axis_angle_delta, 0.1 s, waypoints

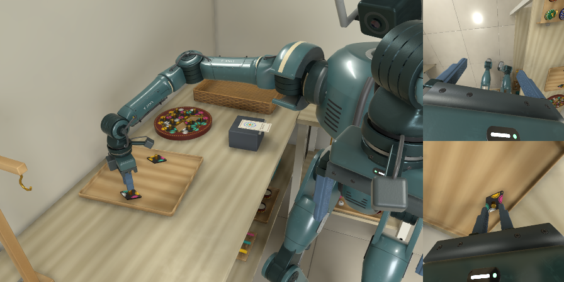R 428 -548 56, 0 -1 -100, 30 95 -1, 24. L 516 152 426, 0 0 -100, 0 -100 0, 110. Base. Camera 832 207 749, -60 -57 -56, -67 74 -4

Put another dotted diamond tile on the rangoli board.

right position: 0.0 0.0 -1.0; rotation: 0.75 0.09 -0.66 0.7
left position: 0.0 0.0 -0.1
base: 0.0 0.0 0.0
